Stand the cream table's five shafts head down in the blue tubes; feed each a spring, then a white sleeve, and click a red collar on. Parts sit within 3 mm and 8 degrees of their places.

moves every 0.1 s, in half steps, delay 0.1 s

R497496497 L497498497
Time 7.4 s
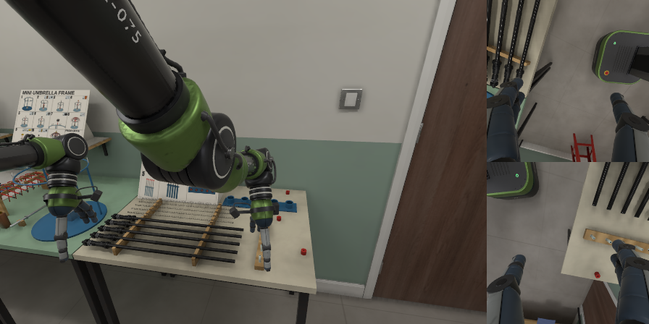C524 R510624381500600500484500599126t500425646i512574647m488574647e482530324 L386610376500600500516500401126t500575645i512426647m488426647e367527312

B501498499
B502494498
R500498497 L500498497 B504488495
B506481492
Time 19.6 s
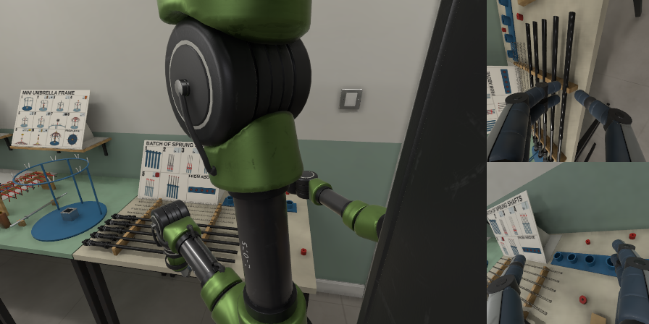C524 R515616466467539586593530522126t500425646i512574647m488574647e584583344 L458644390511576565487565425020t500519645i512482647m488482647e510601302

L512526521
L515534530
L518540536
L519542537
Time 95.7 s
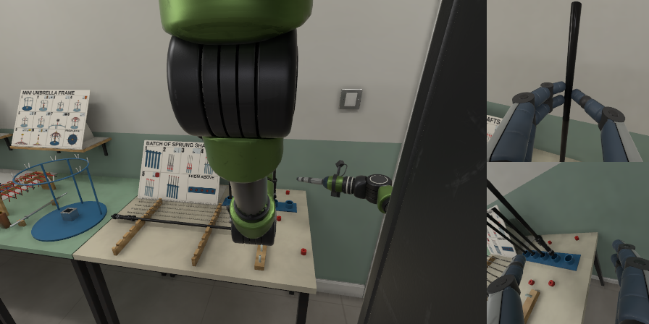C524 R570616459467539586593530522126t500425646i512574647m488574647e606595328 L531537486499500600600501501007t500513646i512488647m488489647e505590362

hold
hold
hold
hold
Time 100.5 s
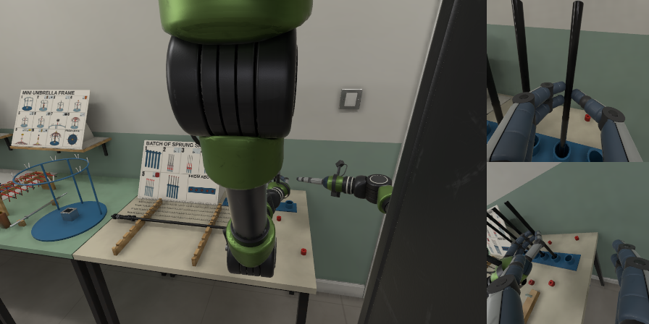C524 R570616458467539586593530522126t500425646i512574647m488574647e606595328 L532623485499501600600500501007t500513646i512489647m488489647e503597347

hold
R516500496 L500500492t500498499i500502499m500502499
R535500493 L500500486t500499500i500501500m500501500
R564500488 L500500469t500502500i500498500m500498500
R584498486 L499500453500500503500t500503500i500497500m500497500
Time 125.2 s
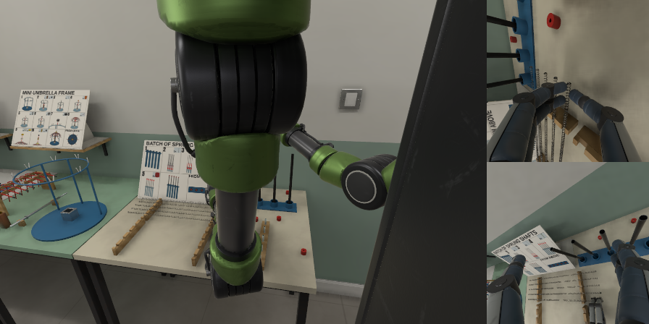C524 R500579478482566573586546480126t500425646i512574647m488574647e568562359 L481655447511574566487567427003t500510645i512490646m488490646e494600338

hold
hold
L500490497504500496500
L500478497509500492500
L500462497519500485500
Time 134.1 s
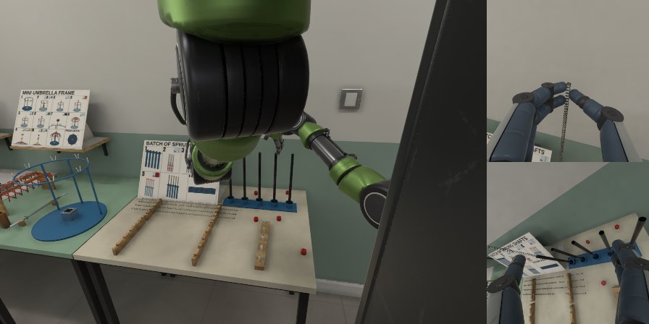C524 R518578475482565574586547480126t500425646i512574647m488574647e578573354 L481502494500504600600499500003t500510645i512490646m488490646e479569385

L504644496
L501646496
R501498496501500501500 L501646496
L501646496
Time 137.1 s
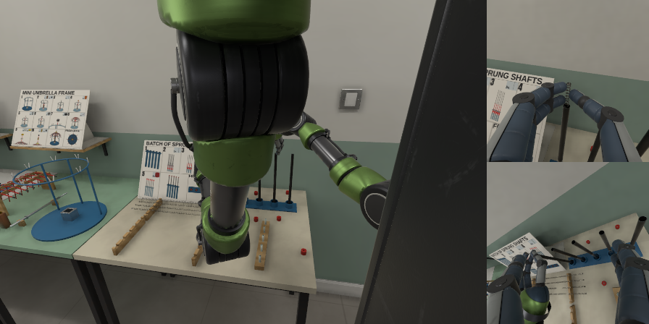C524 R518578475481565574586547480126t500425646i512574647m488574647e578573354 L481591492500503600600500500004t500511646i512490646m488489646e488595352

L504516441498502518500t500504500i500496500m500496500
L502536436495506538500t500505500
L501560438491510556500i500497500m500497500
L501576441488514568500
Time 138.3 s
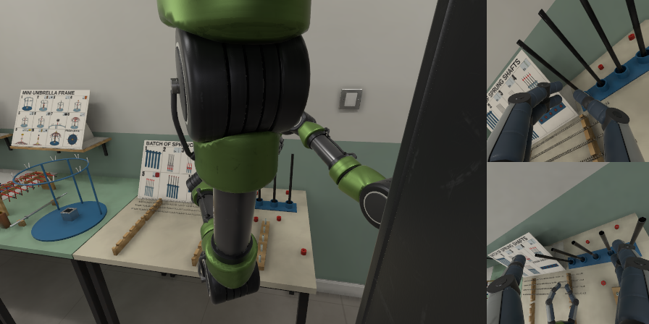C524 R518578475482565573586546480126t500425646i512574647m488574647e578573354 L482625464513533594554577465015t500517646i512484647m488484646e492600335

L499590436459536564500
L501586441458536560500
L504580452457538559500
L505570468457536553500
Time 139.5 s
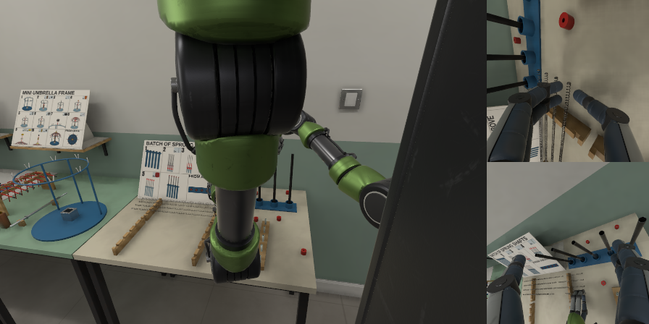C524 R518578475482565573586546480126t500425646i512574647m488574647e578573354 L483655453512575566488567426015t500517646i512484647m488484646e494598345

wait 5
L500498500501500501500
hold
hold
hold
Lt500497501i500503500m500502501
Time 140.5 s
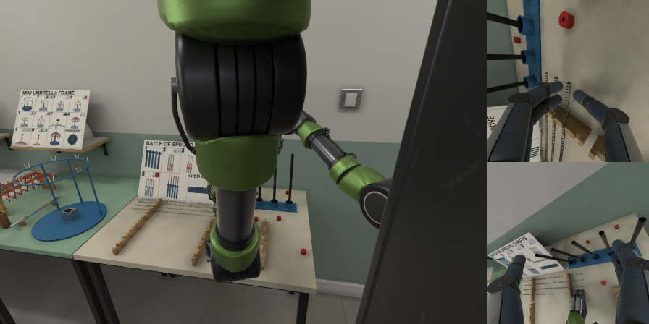C524 R518578475482565573586546480126t500425646i512574647m488574647e578573354 L483655454511574566487567427015t500517646i512484647m488484646e494598345

Lt500497500i500504499m500503500
Lt500496500i500504499m500504500
Lt500495499i500505499m500505499
Lt500495499i500504499m500505499
Lt500495499i500504499m500505499
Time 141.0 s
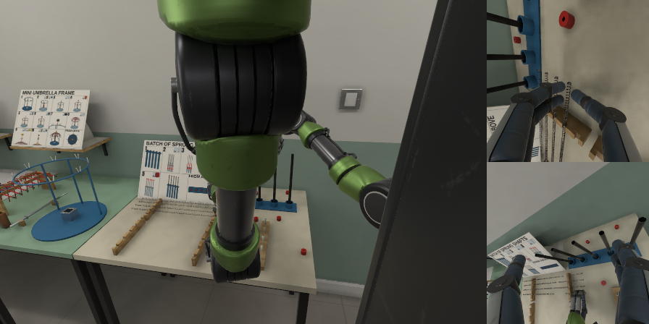C524 R518578475482565573586546480126t500425646i512574647m488574647e578573354 L483655454511574566487567427006t500512645i512489646m488489646e494598345

Lt500495499i500504499m500504499
Lt500495499i500504499m500505498
Lt500494498i500505498m500505498
Lt500493497i500505498
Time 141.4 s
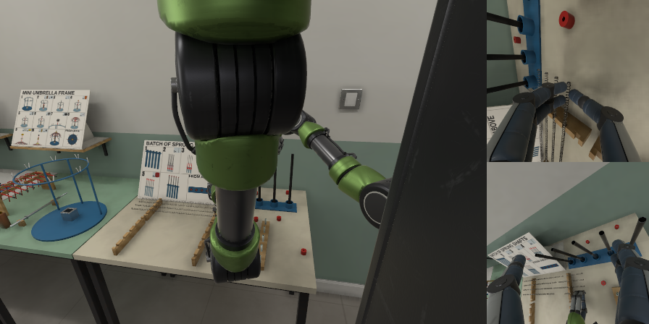C524 R518578475482565573586546480126t500425646i512574647m488574647e578573354 L483655454511574566487567427002t500510646i512490646m488490646e494598345

Lm500505498
Lt500493497i500505498
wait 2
L501500501t500498499i500502499m500502499
L501502501t500501500i500501500m500501500
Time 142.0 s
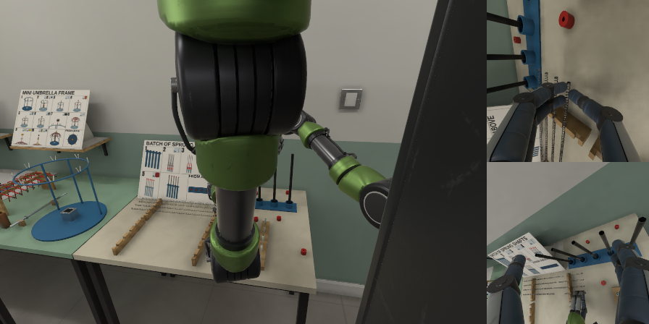C524 R518578475482565573586546480126t500425646i512574647m488574647e578573354 L483655454511574566487567427001t500509645i512491646m488491646e494598345

L501502501t500502500i500498500m500498500
Lt500502500i500497500m500497500
Lt500503500i500496500m500496500
L501498499
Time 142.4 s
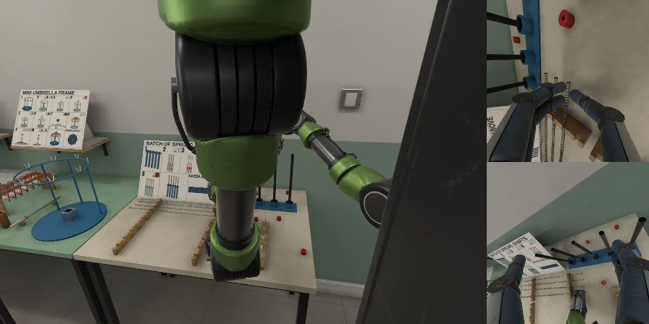C524 R518578475482565573586546480126t500425646i512574647m488574647e578573354 L483655454511574566487567427007t500512645i512488646m488488646e493598345

Lt500503500
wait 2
Lt500501500
Lt500496500i500503500m500504500
Lt500496500
Li500503500
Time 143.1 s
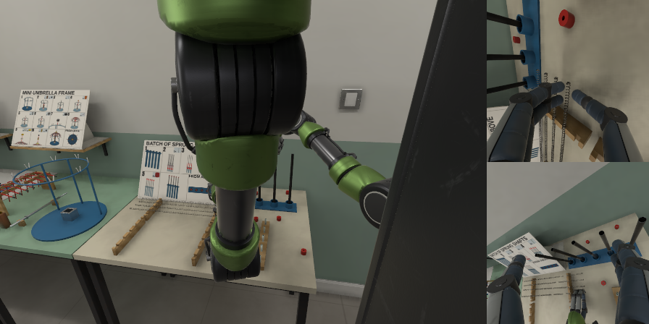C524 R518578475482565573586546480126t500425646i512574647m488574647e578573354 L483655454511574566487567427007t500513646i512488646m488488646e493598345

Lt500495499i500504499m500504499
Lt500495499i500504499m500505498
Lt500494498i500504499m500505498
Lt500494498i500504499m500505498
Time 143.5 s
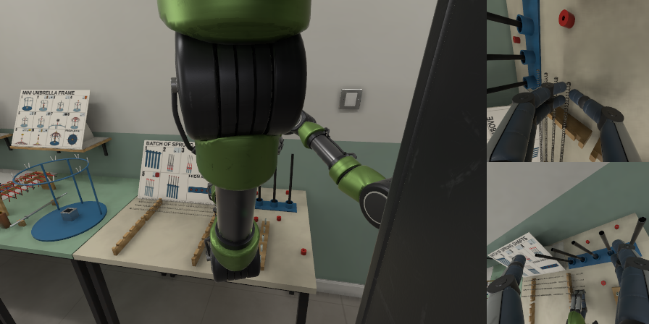C524 R518578475482565573586546480126t500425646i512574647m488574647e578573354 L483655454511574566487567427003t500510646i512490646m488490646e493598345

Lt500493497i500505498m500505498
hold
Lt500493497
hold
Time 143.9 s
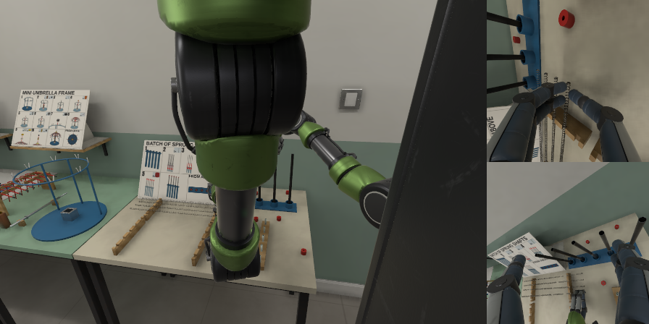C524 R518578475482565573586546480126t500425646i512574647m488574647e578573354 L483655454511574566487567427002t500509645i512490646m488490646e493598345

hold
L500490497506500497500
L500480497510500493500
L499464496520500486500
L499448496527500479500
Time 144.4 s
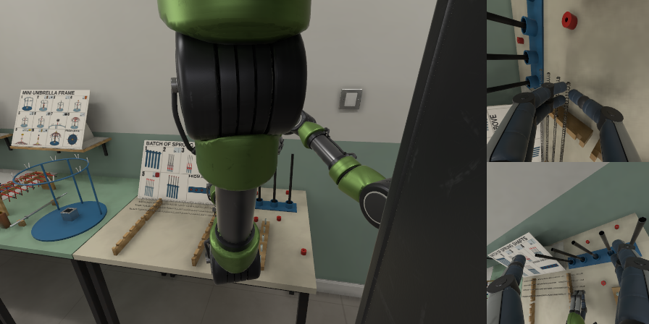C524 R518578475482565573586546480126t500425646i512574647m488574647e578573354 L483653454514571569490571430002t500509645i512490646m488490646e493598343

L496432493536498474500
L494420494540496469500
L490412493542494465500
L486406497543492464500
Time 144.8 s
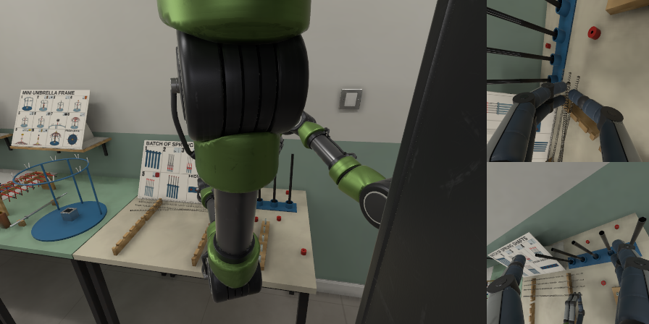C524 R518578475482565573586546480126t500425646i512574647m488574647e578573354 L482641454522552582504584446002t500509645i512490646m488490646e493600334

L482402498542490462500
L476400498542488462500
L469394500539486460500
L462386501537484458500
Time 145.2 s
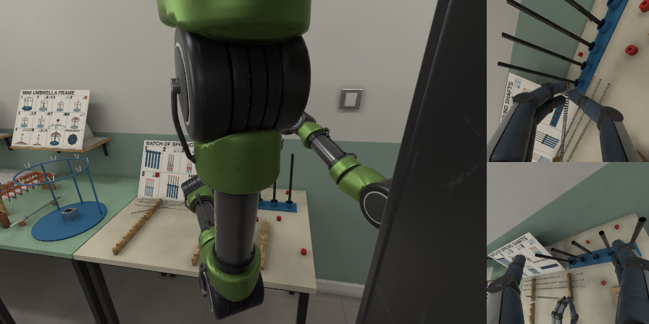C524 R518578475482565573586546480126t500425646i512574647m488574647e578573354 L478624454525527593526591467002t500509645i512490646m488490646e493601329

L453376504535484458500
L445370506530484457500
L438362508525484457500
L435358508516486456500
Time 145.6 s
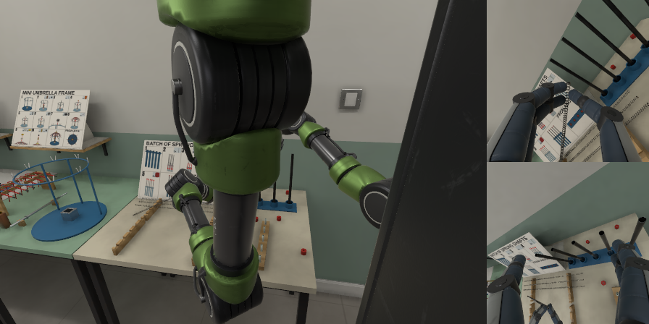C524 R518578475482565573586546480126t500425646i512574647m488574647e578573354 L469603456520505598550585486002t500509645i512490646m488490646e491601329

L441354505510490459500
L450348504505494462500
L465344501502496465500
L477338500499498467500
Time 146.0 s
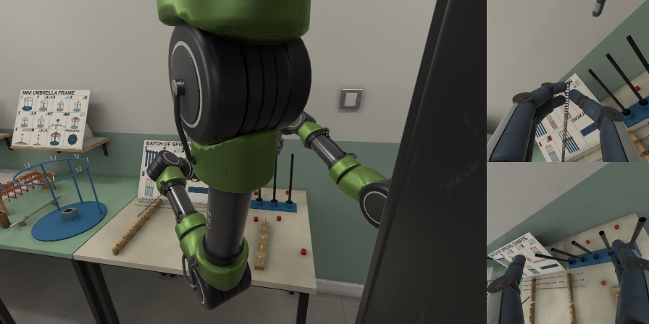C524 R518578475482565573586546480126t500425646i512574647m488574647e578573354 L460579457515497599569572492002t500509645i512490646m488490646e485599337

L484336501498498466500
L491336506498498466500
L497336514496496462500
L504338521495496460500
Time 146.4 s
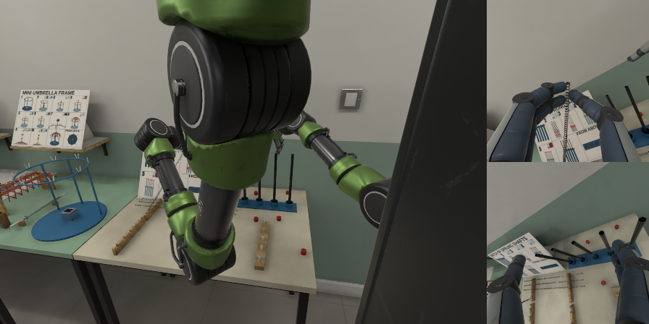C524 R518578475482565573586546480126t500425646i512574647m488574647e578573354 L458552458512497599582557492002t500509645i512490646m488490646e476594347

L508336528495496457500
L511338531495494457500
L514336534495494455500
L515338536495494455500
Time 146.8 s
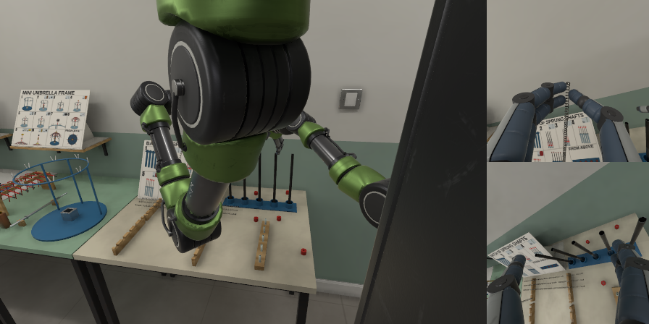C524 R518578475482565573586546480126t500425646i512574647m488574647e578573354 L459526464508498600593535493002t500509645i512490646m488490646e469585362

L516340537495494455500
L515342538495494455500
L515352544494494456500
L518364553492494457500
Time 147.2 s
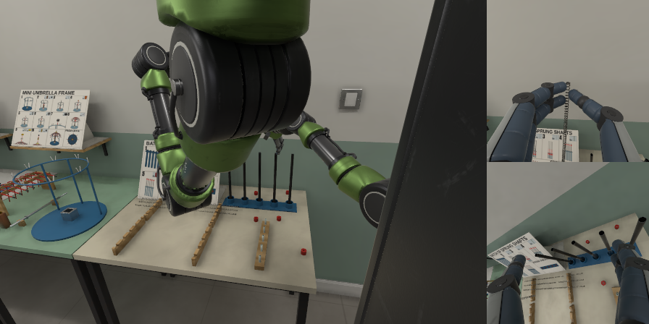C524 R518578475482565573586546480126t500425646i512574647m488574647e578573354 L461500471505500600599510495002t500509645i512490646m488490646e463571377

L520384564491494462500
L524404577489496463500
L524430591486496469500
L525454601485496473500
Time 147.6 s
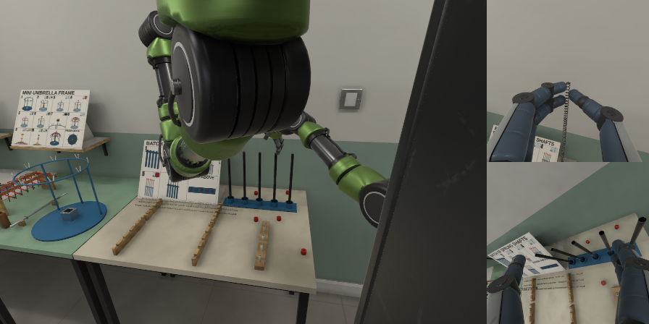C524 R518578475482565573586546480126t500425646i512574647m488574647e578573354 L464484484503506600599488498002t500509645i512490646m488490646e463556389

L527478605483496480500
L525494601483496483500
L521502585486498488500
L517506567489498491500
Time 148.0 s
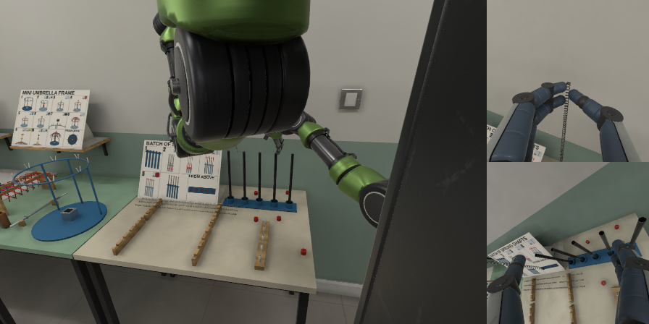C524 R518578475482565573586546480126t500425646i512574647m488574647e578573354 L468481501502516599597477501002t500509645i512490646m488490646e468545397

L512506544
L508504526497500497500
L505502511499500499500
hold
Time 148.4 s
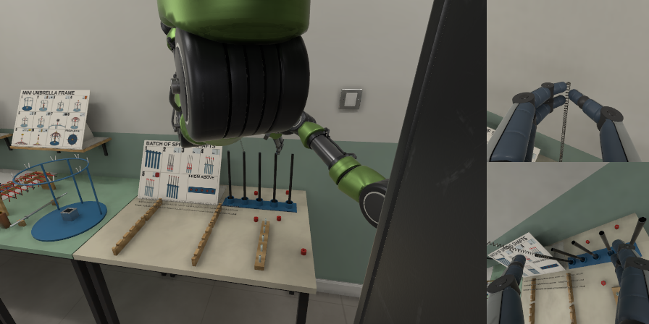C524 R518578475482565573586546480126t500425646i512574647m488574647e578573354 L469483507503519598597475502002t500509645i512490646m488490646e469542399

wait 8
L503496494
hold
hold
L501498496
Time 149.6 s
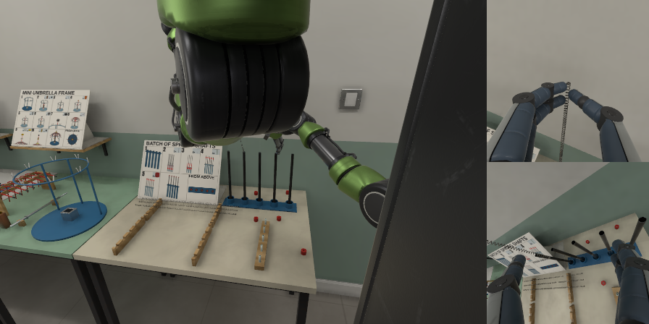C524 R518578475482565573586546480126t500425646i512574647m488574647e578573354 L469483507503519598597475502002t500509645i512490646m488490646e469542399

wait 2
L503498497
L503500500
L504500504
L504502507
L506502509
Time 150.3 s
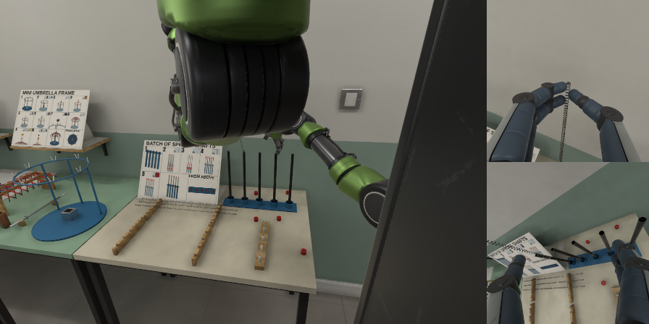C524 R518578475482565573586546480126t500425646i512574647m488574647e578573354 L469483508503519598597475502002t500509645i512490646m488490646e469542399

L507502510
L507502510
L504502510
L504502510
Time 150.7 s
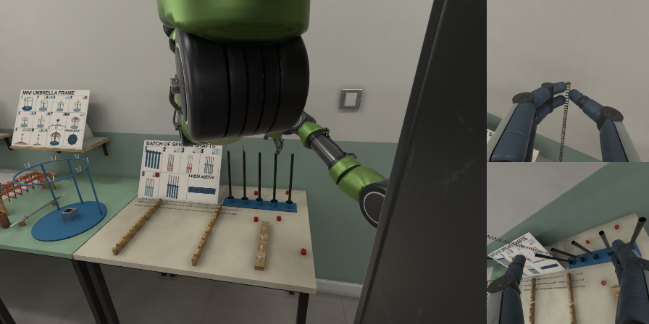C524 R518578475482565573586546480126t500425646i512574647m488574647e578573354 L470484510503519598597475502002t500509645i512490646m488490646e470541399

L504502510
L506502509
L504502507
L503504506
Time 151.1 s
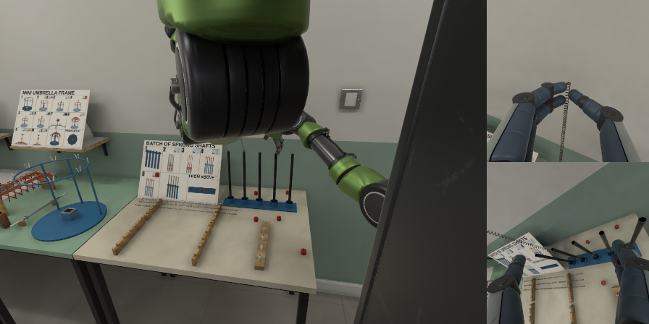C524 R518578475482565573586546480126t500425646i512574647m488574647e578573354 L470485513503519598597475502002t500509645i512490646m488490646e471540400

L500504503
L497504503
L496504501
L496504501
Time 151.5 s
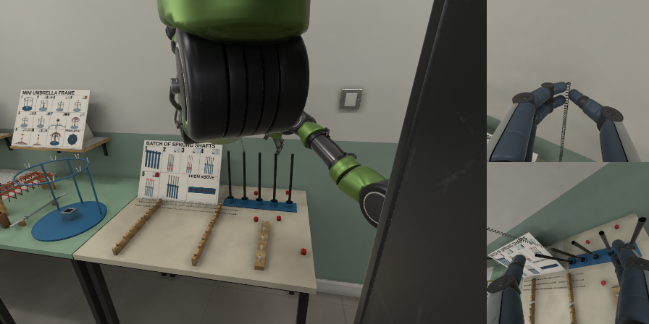C524 R518578475482565573586546480126t500425646i512574647m488574647e578573354 L470486514503519598597475502002t500509645i512490646m488490646e470540400

L497506500
L499506499
L501506496
hold
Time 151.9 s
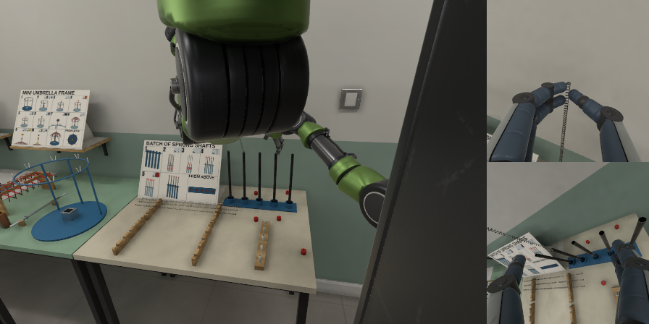C524 R518578475482565573586546480126t500425646i512574647m488574647e578573354 L469488514503519598597475502002t500509645i512490646m488490646e470541400

hold
hold
R511498495 L511496489501500501500
R524498493 L523492481504500504500
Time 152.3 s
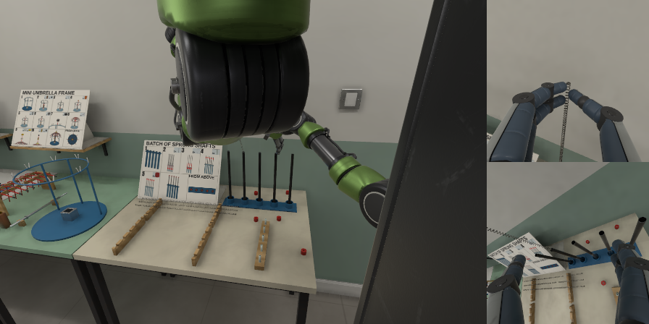C524 R518578475482565573586546480126t500425646i512574647m488574647e578573354 L469488514503519598597475502002t500509645i512490646m488490646e470541399

R544498491 L543486464508500511500
R561496488501500501500 L562480449513500516500
R571498484 L579480435515500519500
R572498483 L589484428517500520500
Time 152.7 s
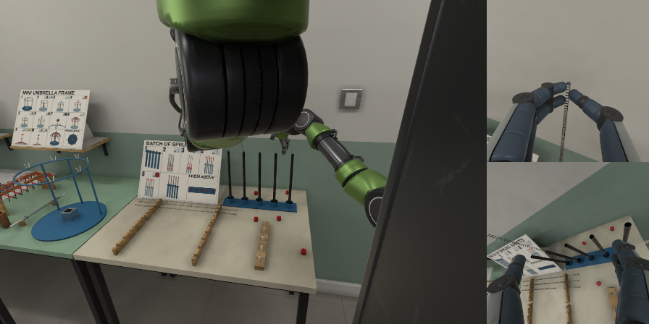C524 R526578474482565574586547480126t500425646i512574647m488574647e582577352 L477486507501513599598482501002t500509645i512490646m488490646e475547398

R561498485 L592492425518500521500
R545498489 L586502428518500521500
R527500493 L576520435515500519500
L564540446513500516500
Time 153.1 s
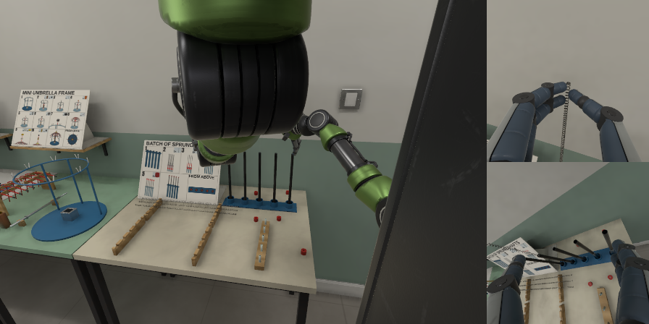C524 R534578472481565574586547480126t500425646i512574647m488574647e586580350 L491486496500503600600494500002t500509645i512490646m488490646e483557395

R506498497 L547568460508500511500
L532592472507500507500
L519614482
L511626489503502503500
